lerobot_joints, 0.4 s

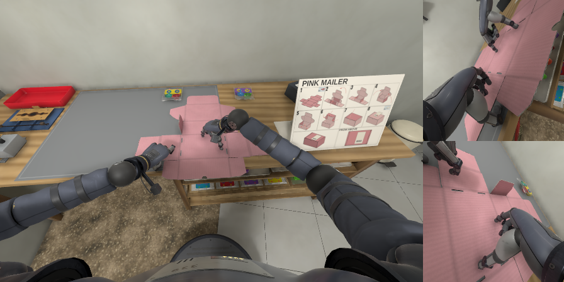R joints 44 21 -54 89 45 -63 3, 566 -14 14, 2 2 -100, 67 74 2, 69, tips 15 -13 122, 15 99 125, 6 44 75, -10 40 66, -21 39 60. L joints 30 60 -64 123 7 -41 41, 476 180 9, 37 4 -93, -74 61 -28, 34, tips 15 -13 110, 15 -81 111, 6 -43 75, -10 -40 66, -21 -39 60. Torso joints 635. Base. Head -2 52. Camera 121 -2 580, 62 -2 -79, -3 -100 0
{"right_j1.pos": 44.4, "right_j2.pos": 21.3, "right_j3.pos": -54.2, "right_j4.pos": 89.3, "right_j5.pos": 45.4, "right_j6.pos": -62.9, "right_j7.pos": 2.7, "right_grip.pos": 72, "right_thumb_x.pos": 15.0, "right_thumb_y.pos": -12.6, "right_thumb_z.pos": 122.4, "right_index_x.pos": 15.3, "right_index_y.pos": 99.1, "right_index_z.pos": 125.4, "right_middle_x.pos": 6.0, "right_middle_y.pos": 43.7, "right_middle_z.pos": 74.7, "right_ring_x.pos": -10.1, "right_ring_y.pos": 40.4, "right_ring_z.pos": 66.3, "right_little_x.pos": -21.5, "right_little_y.pos": 38.6, "right_little_z.pos": 59.6, "left_j1.pos": 29.7, "left_j2.pos": 60.2, "left_j3.pos": -64.3, "left_j4.pos": 123.0, "left_j5.pos": 6.6, "left_j6.pos": -41.2, "left_j7.pos": 40.8, "left_grip.pos": 35, "left_thumb_x.pos": 14.7, "left_thumb_y.pos": -13.2, "left_thumb_z.pos": 110.0, "left_index_x.pos": 15.2, "left_index_y.pos": -80.8, "left_index_z.pos": 110.9, "left_middle_x.pos": 5.8, "left_middle_y.pos": -43.4, "left_middle_z.pos": 74.6, "left_ring_x.pos": -9.7, "left_ring_y.pos": -39.9, "left_ring_z.pos": 66.3, "left_little_x.pos": -21.3, "left_little_y.pos": -39.0, "left_little_z.pos": 59.5, "t1.pos": 635.0, "forward.pos": 0.0, "left.pos": 0.0, "turn_left.pos": 0.0, "pan.pos": -1.7, "tilt.pos": 52.1}

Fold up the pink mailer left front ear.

{"right_j1.pos": 43.9, "right_j2.pos": 20.9, "right_j3.pos": -54.8, "right_j4.pos": 87.5, "right_j5.pos": 45.5, "right_j6.pos": -62.2, "right_j7.pos": 1.8, "right_grip.pos": 56, "right_thumb_x.pos": 14.3, "right_thumb_y.pos": -7.6, "right_thumb_z.pos": 123.4, "right_index_x.pos": 16.6, "right_index_y.pos": 92.4, "right_index_z.pos": 127.2, "right_middle_x.pos": 6.0, "right_middle_y.pos": 43.7, "right_middle_z.pos": 74.6, "right_ring_x.pos": -10.2, "right_ring_y.pos": 39.7, "right_ring_z.pos": 66.6, "right_little_x.pos": -21.3, "right_little_y.pos": 38.6, "right_little_z.pos": 59.4, "left_j1.pos": 30.2, "left_j2.pos": 58.0, "left_j3.pos": -64.5, "left_j4.pos": 122.6, "left_j5.pos": 6.6, "left_j6.pos": -42.9, "left_j7.pos": 40.3, "left_grip.pos": 36, "left_thumb_x.pos": 14.7, "left_thumb_y.pos": -12.8, "left_thumb_z.pos": 109.7, "left_index_x.pos": 15.3, "left_index_y.pos": -81.0, "left_index_z.pos": 110.9, "left_middle_x.pos": 5.8, "left_middle_y.pos": -43.4, "left_middle_z.pos": 74.7, "left_ring_x.pos": -9.8, "left_ring_y.pos": -39.9, "left_ring_z.pos": 66.4, "left_little_x.pos": -21.5, "left_little_y.pos": -38.6, "left_little_z.pos": 59.4, "t1.pos": 634.2, "forward.pos": 0.0, "left.pos": 0.0, "turn_left.pos": 0.0, "pan.pos": -1.7, "tilt.pos": 52.1}
